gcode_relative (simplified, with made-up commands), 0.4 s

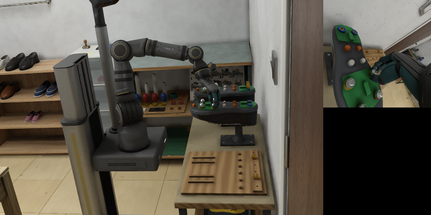R 420 3 190, 0 0 -100, 54 -84 -1, 12, tips 11 27 104, 20 52 105, 5 51 105. Base. Camera 515 -1448 790, -20 90 -38, 98 17 -11

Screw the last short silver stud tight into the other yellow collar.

G91 G1 X0.1 Y-0.2 Z-0.2 A0.1 B0.1 C2.6 S14.5
M100 (thumb) -2.5 -8.6 2.0
M100 (index) 0.7 4.6 0.8
M100 (middle) 0.1 5.2 1.4
